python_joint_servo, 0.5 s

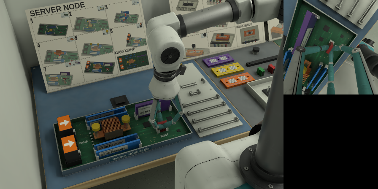R joints 110 29 -104 114 -84 79 83, 419 -13 882, 5 -1 -100, -100 -1 -5, 2, tips 0 -12 197, 4 4 197, -4 3 197. Torso joints 272. Camera -167 242 1575, 71 -23 -66, -33 -94 -2
arm.servo_j([1.926, 0.498, -1.807, 1.989, -1.463, 1.387, 1.450])
arm.gripper.move(0.002)
arm.move_thumb(0.000, -0.012, 0.197)
arm.move_index(0.004, 0.004, 0.197)
arm.move_middle(-0.004, 0.003, 0.197)
torso.move(0.272)

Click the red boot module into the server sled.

arm.servo_j([1.902, 0.494, -1.823, 1.980, -1.490, 1.371, 1.446])
arm.gripper.move(0.082)
arm.move_thumb(0.000, 0.038, 0.169)
arm.move_index(-0.044, -0.031, 0.157)
arm.move_middle(0.043, -0.030, 0.157)
